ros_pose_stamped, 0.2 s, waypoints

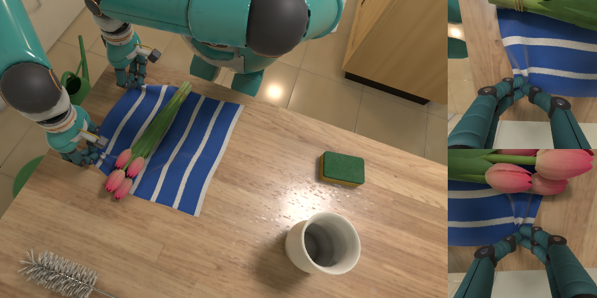R 569 -99 22, 0 0 -100, 100 6 0, 0, tips 0 -8 146, 12 4 146, -12 3 147. L 365 -110 26, 1 1 -100, 100 7 1, 0, tips 0 7 145, 12 -4 146, -12 -3 146. Base. Camera 688 223 614, -39 -9 -92, -40 91 8
right_pose: {position: {x: 0.5690, y: -0.0989, z: 0.0225}, orientation: {x: -0.685, y: -0.729, z: 0.001, w: 0.000}}
right_gripper: {position: 0.0000}
right_thumb: {thumb_x: 0.0000, thumb_y: -0.0075, thumb_z: 0.1457}
right_index: {index_x: 0.0115, index_y: 0.0040, index_z: 0.1463}
right_middle: {middle_x: -0.0115, middle_y: 0.0033, middle_z: 0.1466}
left_pose: {position: {x: 0.3653, y: -0.1099, z: 0.0258}, orientation: {x: 0.684, y: 0.730, z: 0.005, w: 0.002}}
left_gripper: {position: 0.0000}
left_thumb: {thumb_x: 0.0000, thumb_y: 0.0071, thumb_z: 0.1451}
left_index: {index_x: 0.0115, index_y: -0.0039, index_z: 0.1461}
left_middle: {middle_x: -0.0115, middle_y: -0.0028, middle_z: 0.1458}
base: {forward: 0.0000, left: 0.0000, turn_left: 0.000}

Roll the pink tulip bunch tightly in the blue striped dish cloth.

right_pose: {position: {x: 0.5683, y: -0.0842, z: 0.0479}, orientation: {x: -0.685, y: -0.729, z: 0.000, w: 0.000}}
right_thumb: {thumb_x: 0.0000, thumb_y: 0.0144, thumb_z: 0.1331}
right_index: {index_x: 0.0115, index_y: -0.0108, index_z: 0.1384}
right_middle: {middle_x: -0.0115, middle_y: -0.0123, middle_z: 0.1386}
left_pose: {position: {x: 0.3660, y: -0.0922, z: 0.0531}, orientation: {x: 0.684, y: 0.729, z: 0.005, w: 0.002}}
left_thumb: {thumb_x: 0.0000, thumb_y: -0.0137, thumb_z: 0.1337}
left_index: {index_x: 0.0115, index_y: 0.0111, index_z: 0.1386}
left_middle: {middle_x: -0.0115, middle_y: 0.0122, middle_z: 0.1385}
base: {forward: -0.0001, left: 0.0000, turn_left: 0.000}
